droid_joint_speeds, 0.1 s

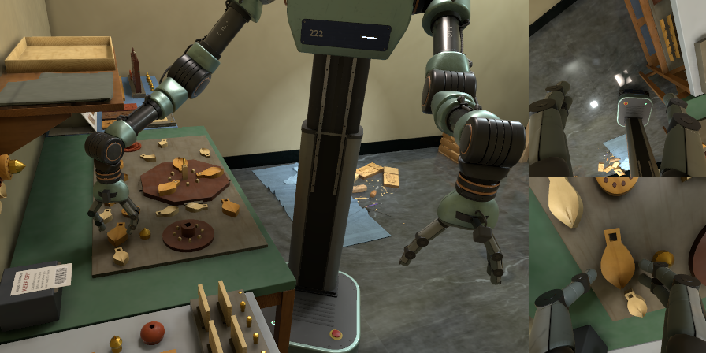R joints 16 33 49 34 -71 -125, 436 -540 51, 0 0 -100, -22 98 1, 58, tips 0 -38 145, 12 37 146, -12 37 146. L joints 51 0 48 0 -98 90, 656 237 262, 0 0 -100, 0 -100 0, 126, tips 0 75 145, 12 -74 147, -12 -74 147. Torso joints 873. Base. Camera 1282 5 720, -87 -15 -47, -19 98 5

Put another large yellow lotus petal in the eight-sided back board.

[-0.01, -0.04, -0.05, -0.08, 0.09, 0.08, 0.52, 0.000, -0.013, 0.000, 0.000, 0.017, 0.000, 0.000, 0.010, -0.001, -0.01, 0.00, 0.01, 0.00, -0.01, 0.00, 0.00, 0.000, 0.000, 0.000, 0.000, 0.000, 0.000, 0.000, 0.000, 0.000, 0.000, 0.000, 0.000, 0.00]
